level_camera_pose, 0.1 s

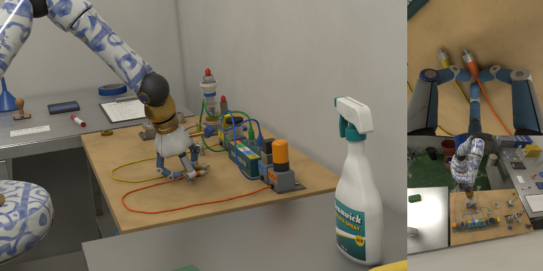R -89 533 1498, 20 94 27, -57 34 -75, 15, tips 0 -16 132, 14 7 131, -14 7 131. Base. Camera 535, -3 28 96, 100 9 0
R478633625520594527443534425015t500500500i500500500m500500500 B500500500

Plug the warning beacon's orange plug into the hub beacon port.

R478634625520594527443534425000t500514490i482491486m517490487
